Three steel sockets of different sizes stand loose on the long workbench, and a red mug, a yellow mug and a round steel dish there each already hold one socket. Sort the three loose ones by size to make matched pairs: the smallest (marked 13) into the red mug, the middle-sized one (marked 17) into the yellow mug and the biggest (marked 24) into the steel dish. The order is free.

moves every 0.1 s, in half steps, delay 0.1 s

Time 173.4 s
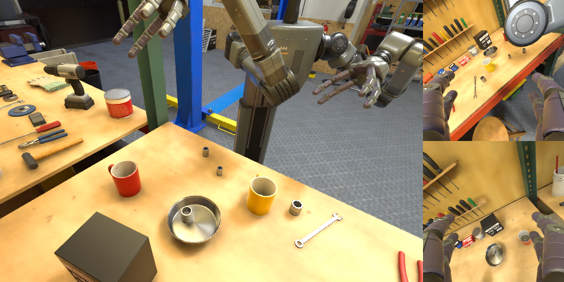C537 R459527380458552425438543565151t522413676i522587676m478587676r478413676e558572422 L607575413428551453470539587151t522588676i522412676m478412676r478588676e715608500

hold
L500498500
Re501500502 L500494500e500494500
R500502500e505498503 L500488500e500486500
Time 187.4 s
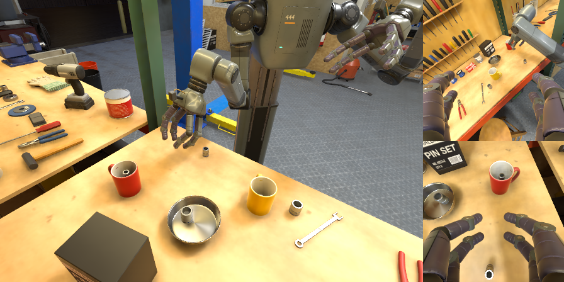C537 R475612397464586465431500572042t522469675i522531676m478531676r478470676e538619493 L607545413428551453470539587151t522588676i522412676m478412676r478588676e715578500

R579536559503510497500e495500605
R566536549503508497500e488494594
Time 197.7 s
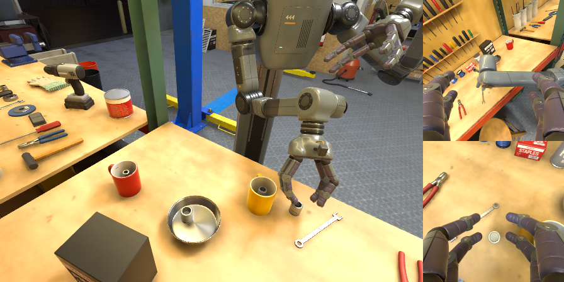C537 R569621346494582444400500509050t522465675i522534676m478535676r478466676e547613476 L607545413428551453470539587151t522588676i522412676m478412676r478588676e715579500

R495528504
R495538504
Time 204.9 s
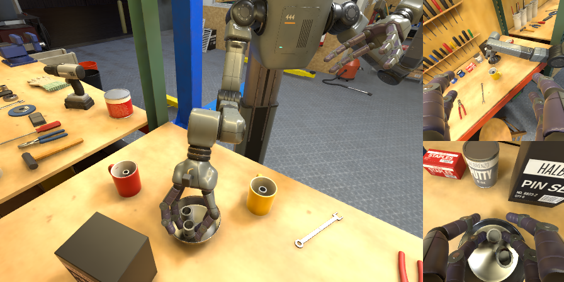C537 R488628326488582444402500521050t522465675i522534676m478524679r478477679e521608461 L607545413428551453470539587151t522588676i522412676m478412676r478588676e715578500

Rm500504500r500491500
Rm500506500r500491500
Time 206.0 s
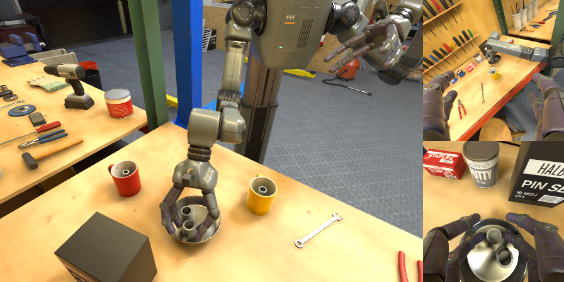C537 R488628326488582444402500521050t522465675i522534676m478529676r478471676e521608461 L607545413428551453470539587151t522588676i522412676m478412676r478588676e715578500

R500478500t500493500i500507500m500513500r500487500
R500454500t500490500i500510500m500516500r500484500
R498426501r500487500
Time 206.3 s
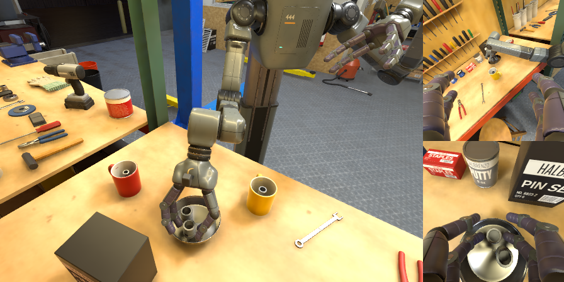C537 R488625326488582444402500521057t522462675i522538676m478535676r478465676e521607460 L607545413428551453470539587151t522588676i522412676m478412676r478588676e715578500

R500408503499500498500
R502396512497500500500
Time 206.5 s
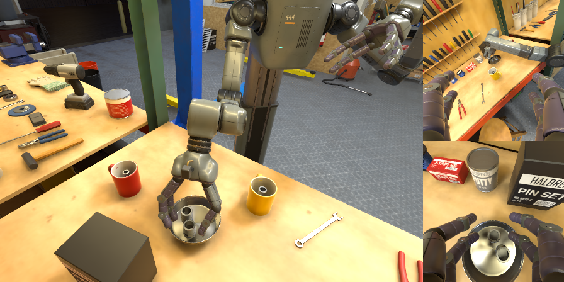C537 R488619326488582444402500521067t522457675i522543676m478542676r478458676e521606459 L607545413428551453470539587151t522588676i522412676m478412676r478588676e715578500

R505396525496500501500e495490485
R510404549496502501500e498502501
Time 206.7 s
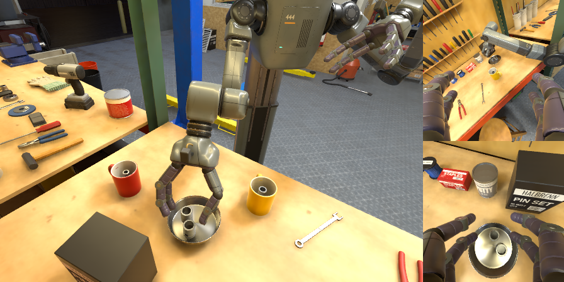C537 R489605327488581443402500521069t522456675i522544676m478544676r478456676e521604456 L607545413428551453470539587151t522588676i522412676m478412676r478588676e715578500

R516416571494502500500e507512518
R520436585494500500500e513522534
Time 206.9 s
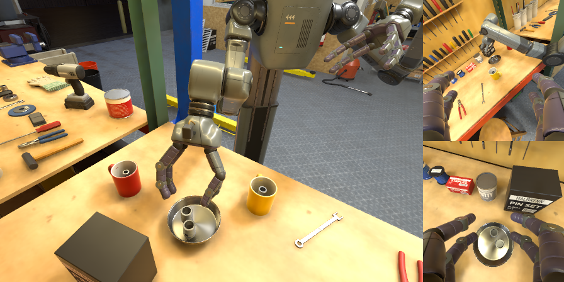C537 R490595333487580441402500522069t522456675i522544676m478544676r478456676e521606458 L607545412428551453470539587151t522588676i522412676m478412676r478588676e715578500

R521452590496500501500e514526541
R519468581497500503500
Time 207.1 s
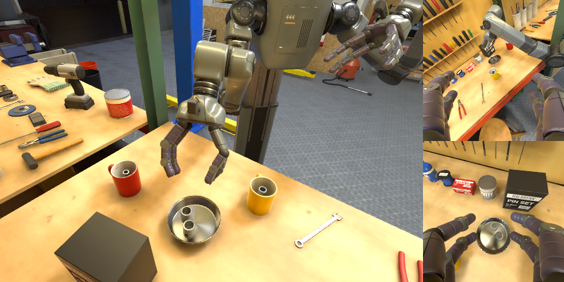C537 R492588343487578439402501522069t522456675i522544676m478544676r478456676e523609462 L607545413428551453470539587151t522588676i522412676m478412676r478588676e715578500

R516476568498500501500
R512484551
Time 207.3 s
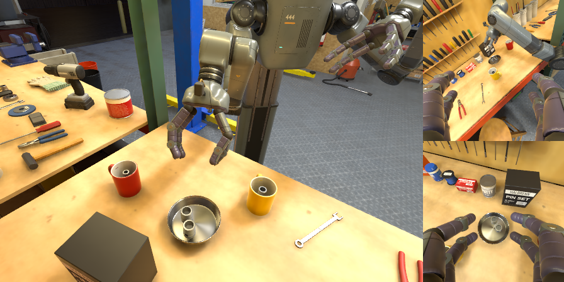C537 R494585350486577437402500522069t522456675i522544676m478544676r478456676e524610464 L607545413428551453470539587151t522588676i522412676m478412676r478588676e715578500

R506488535502500499500
R503494519
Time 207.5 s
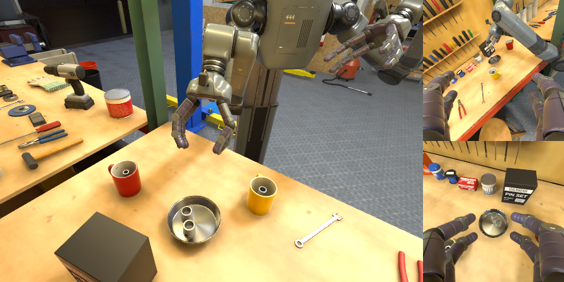C537 R495583356486576437402500522069t522456675i522544676m478544676r478456676e525611467 L607545413428551453470539587151t522588676i522412676m478412676r478588676e715578500

hold
R500500500500500500500
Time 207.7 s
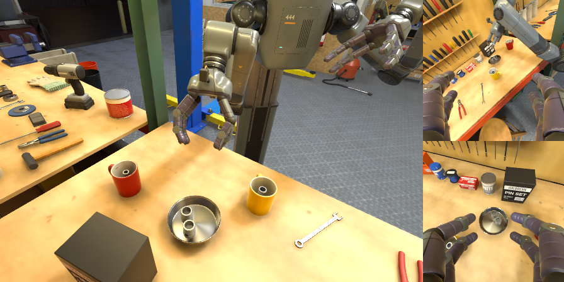C537 R496582358486577437402501522069t522456675i522544676m478544676r478456676e525612468 L607545413428551453470539587151t522588676i522412676m478412676r478588676e715578500

hold
hold
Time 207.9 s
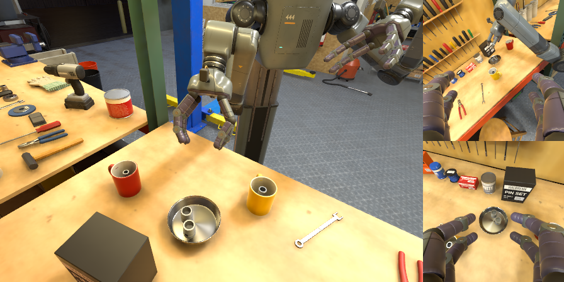C537 R495582358486577437402501522069t522456675i522544676m478544676r478456676e525612468 L607545413428551453470539587151t522588676i522412676m478412676r478588676e715578500

hold
hold
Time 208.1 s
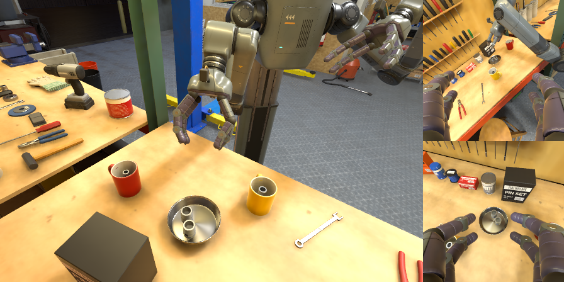C537 R496582358486577437402501522069t522456675i522544676m478544676r478456676e525612468 L607545413428551453470539587151t522588676i522412676m478412676r478588676e715578500

hold
hold
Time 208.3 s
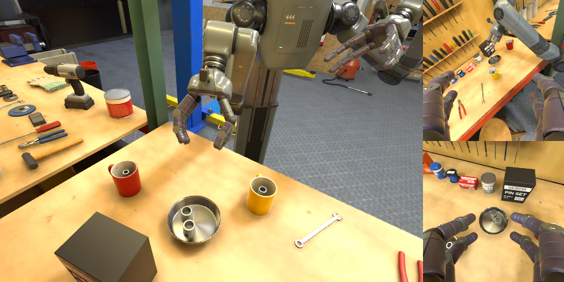C537 R495582358486577437402501522069t522456675i522544676m478544676r478456676e525612468 L607545413428551453470539587151t522588676i522412676m478412676r478588676e715578500

hold
hold
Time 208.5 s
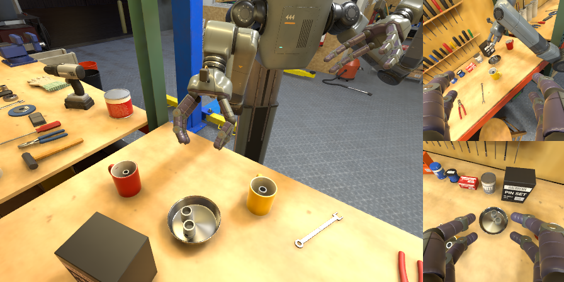C537 R495582358486577437402501522069t522456675i522544676m478544676r478456676e525612468 L607545413428551453470539587151t522588676i522412676m478412676r478588676e715578500

done
